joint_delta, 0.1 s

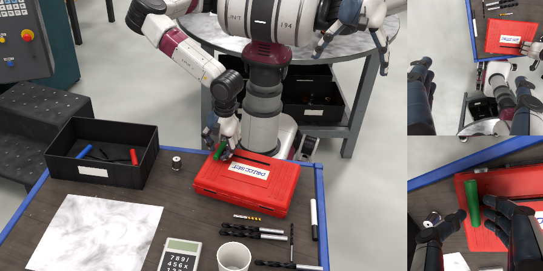R joints 106 11 63 95 -80 -69 -8, 489 -17 84, -2 -8 -100, 4 100 -8, 27, tips 0 -23 145, 23 21 147, 0 21 146, -23 22 146. L joints 146 46 66 89 124 105 -50, 490 292 455, 0 0 -100, 0 -100 0, 126, tips 0 76 145, 23 -74 147, 0 -74 147, -23 -74 147. Torso joints 213. Camera 1378 297 887, -72 -30 -62, -38 93 0

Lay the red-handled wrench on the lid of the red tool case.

R523505510507521486495504t500499500i500502500m500502500r500501500
